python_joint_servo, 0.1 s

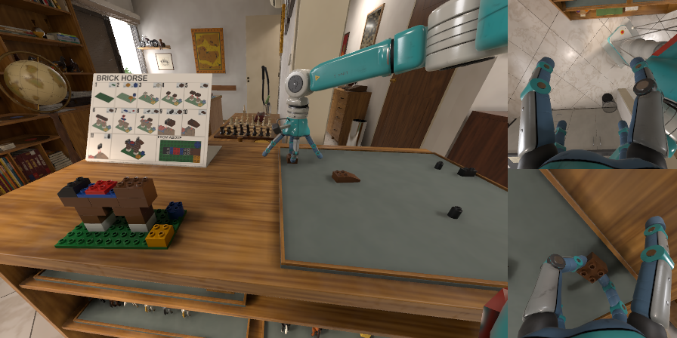R joints 58 65 -68 71 -92 73 -125, 518 -463 858, 1 1 -100, 78 -62 1, 25, tips 0 -19 122, 88 0 115, 0 19 122, -88 0 116. L joints 128 88 -79 107 -47 115 -35, 306 326 1307, -1 0 -100, 0 -100 0, 126, tips 0 73 123, 73 0 123, 0 -73 123, -73 0 123. Torso joints 471. Base. Head -35 28. Camera 151 -53 1093, 72 -51 -46, -58 -82 0
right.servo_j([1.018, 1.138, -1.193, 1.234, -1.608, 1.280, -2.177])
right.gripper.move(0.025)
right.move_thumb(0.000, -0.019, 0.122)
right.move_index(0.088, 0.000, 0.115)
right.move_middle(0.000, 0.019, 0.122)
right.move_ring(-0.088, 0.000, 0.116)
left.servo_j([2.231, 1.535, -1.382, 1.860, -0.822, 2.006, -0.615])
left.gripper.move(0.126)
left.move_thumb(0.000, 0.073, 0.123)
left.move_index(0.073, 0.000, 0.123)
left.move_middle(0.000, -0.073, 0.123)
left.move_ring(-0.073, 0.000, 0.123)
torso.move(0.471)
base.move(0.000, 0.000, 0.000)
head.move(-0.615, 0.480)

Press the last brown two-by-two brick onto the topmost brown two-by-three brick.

right.servo_j([1.036, 1.156, -1.186, 1.254, -1.600, 1.305, -2.170])
right.gripper.move(0.010)
right.move_thumb(0.000, 0.009, 0.102)
right.move_index(0.082, 0.000, 0.119)
right.move_middle(0.000, -0.020, 0.091)
right.move_ring(-0.087, 0.000, 0.117)
head.move(-0.614, 0.481)
